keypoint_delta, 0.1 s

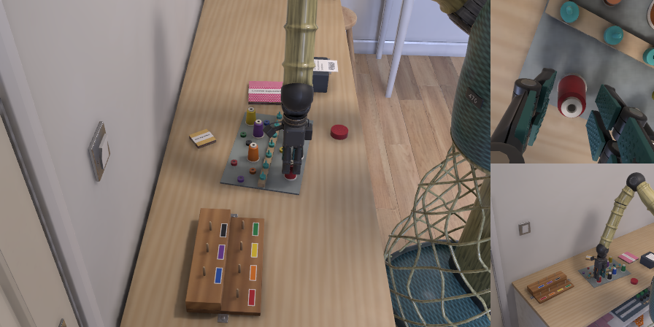R 133 1019 1149, 0 100 0, 6 0 100, 44. Base. Camera 1080, 0 67 75, 100 0 0

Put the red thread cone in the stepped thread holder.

R500500499501501522499500478
